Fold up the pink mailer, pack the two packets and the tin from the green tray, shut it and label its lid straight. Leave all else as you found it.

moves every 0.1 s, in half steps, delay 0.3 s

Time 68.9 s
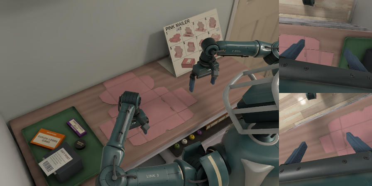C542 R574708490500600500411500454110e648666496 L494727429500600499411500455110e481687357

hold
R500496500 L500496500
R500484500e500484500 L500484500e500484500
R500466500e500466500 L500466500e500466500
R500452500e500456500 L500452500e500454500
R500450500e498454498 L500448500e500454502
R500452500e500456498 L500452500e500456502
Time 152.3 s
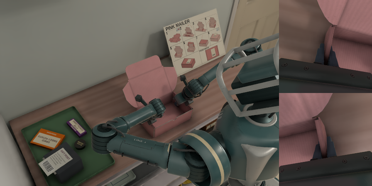C542 R550750505474588539583500555009e626671512 L503749472471585543583500556009e472682394

hold
hold
hold
hold
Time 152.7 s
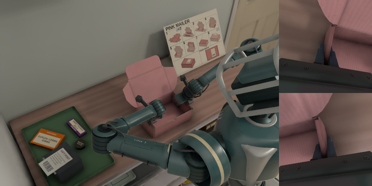C542 R550750505474588539583500555009e626671512 L503750472470585544583500556009e472683394

hold
hold
hold
hold
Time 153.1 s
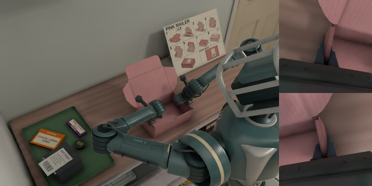C542 R550750505473588539583500555009e626671512 L503750472470585544583500556009e472683394

hold
hold
L492542499495500495505
L494530499495500495520
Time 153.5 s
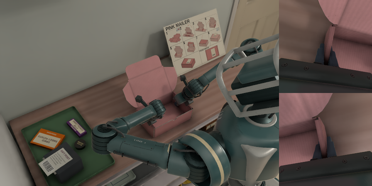C542 R550750505473588539583501555009e626671512 L503750472470585544583500556009e472683394

L496514501
L497496508504500501524
L498488510
L504488509
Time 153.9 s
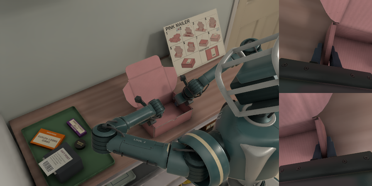C542 R550750505474588539583500555009e626671512 L503752472473588540583500556025e472683395

L505492505
hold
hold
hold
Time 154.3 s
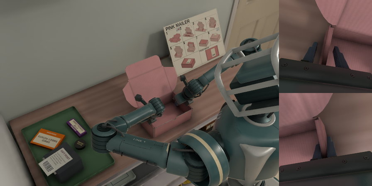C542 R550750505474588540583500555009e626671512 L504750473472587541583500556044e472683395

L500484502
L500464502
L498436502
L498418502498502500500e499454492
L498418510495512503500e501448494
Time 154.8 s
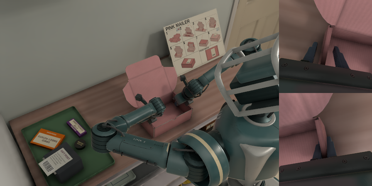C542 R550750505474588540583500555009e626671512 L504748473472586542583500556044e472682395

L498430520493526505503
L496440532490542508500
L495446540486556510500
L496450544484562511500
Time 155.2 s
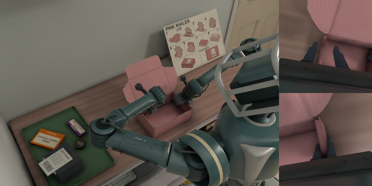C542 R550750505474588540583500555009e626671512 L504732474473587542585501553044e472673393

L494450544486564512505
L494452542486564512500
L494450542485564514500
L494452542485564514500
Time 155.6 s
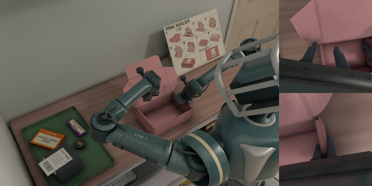C542 R550750505474588540583500555009e626671512 L502719481483589542598510518047e473667395

L494452542486564512505
L492452541486564512500
L493452539485564514500
L490456541485562514500
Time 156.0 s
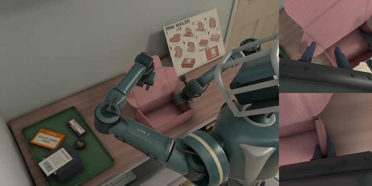C542 R550750505474588540583500555009e626671512 L501708490494593537594518470052e477663401

L484462544486556512510
L471468558491536506500
L463476566497514504500
L465504557
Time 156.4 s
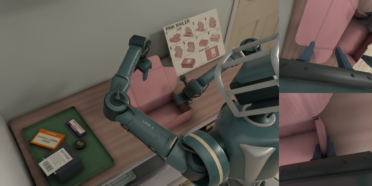C542 R550750505474588540583500555009e626671512 L499698498501596526568518429057e484659412

L472530540502500502493
L481552525
L492558513502498500480
L498544500
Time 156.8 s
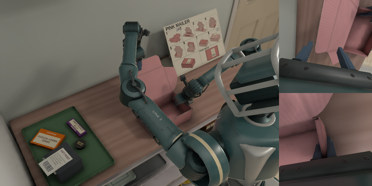C542 R550750505474588539583500555009e626671512 L493693510503598522555516418067e497658426

L501522492500500500480
L506508489
L508508487500500500477
L511510486
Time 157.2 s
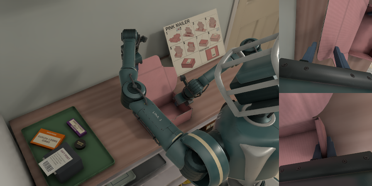C542 R550750505474588540583500555009e626671512 L491703512502597522555517419047e496663427

L511518484496500499490
L511518484496500499492e486496485
L509516485502500500492
L503516494518500511500
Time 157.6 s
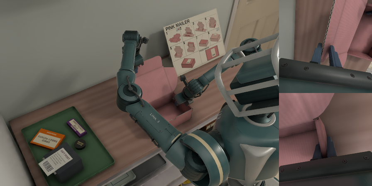C542 R550750505474588540583500555009e626671512 L493703510502597523555519419017e492663424

L498520502534498523495
L495526505542498526500
L492526509546498529500
L490532510546500529500
